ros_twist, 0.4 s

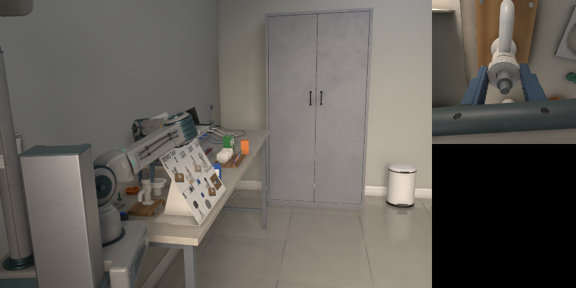R 642 -49 130, -1 1 -100, 10 99 1, 41. Base. Camera -1038 -361 654, 97 1 -22, 0 -100 -4

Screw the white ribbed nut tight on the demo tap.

twist: {linear: {x: -0.002, y: 0.000, z: 0.000}, angular: {x: -0.03, y: 0.02, z: -2.04}}
gripper: {position: 0.030}
cmd_vel: {linear: {x: 0.000, y: 0.000}, angular: {z: 0.000}}
